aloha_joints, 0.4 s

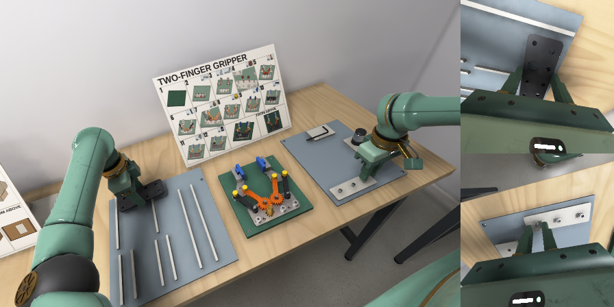R joints 79 67 -77 128 116 -110 -83, 385 -280 36, -1 0 -100, 1 100 0, 20. L joints 80 35 -59 55 111 -116 -36, 624 334 33, 0 -10 -99, 100 0 0, 57. Torso joints 284. Base. Camera 161 178 556, 67 -20 -72, -39 -92 -10
[1.400, 0.615, -1.034, 0.964, 1.932, -2.031, -0.631, 0.52, 1.376, 1.166, -1.349, 2.242, 2.020, -1.916, -1.454, 0.18, 0.284, 0.000, 0.000, 0.000]

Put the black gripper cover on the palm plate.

[1.407, 0.614, -1.034, 0.962, 1.939, -2.040, -0.626, 0.43, 1.375, 1.167, -1.349, 2.242, 2.020, -1.915, -1.454, 0.27, 0.284, 0.000, 0.000, 0.000]
